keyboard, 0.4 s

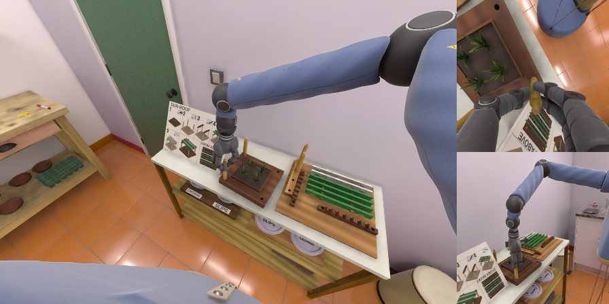R -14 612 525, -2 100 2, -90 -1 -43, 3, tips 0 -14 175, 15 8 176, -15 15 177. Base. Camera 746, 0 71 71, 100 0 0

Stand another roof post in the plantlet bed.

> r2 thumb 0 -24 11 index 0 14 6 middle 0 24 10
